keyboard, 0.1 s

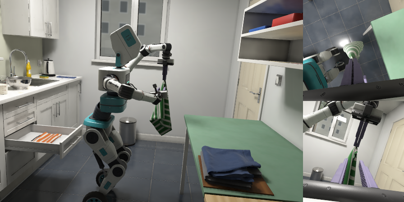R 104 292 1900, 19 -15 97, 96 -16 -21, 37. L 122 221 2004, 0 100 8, 96 2 -29, 2. Base. Camera 1353, 1 20 98, 100 -7 0

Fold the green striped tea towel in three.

R> r3 w4 i1 j2 L> q2 z2
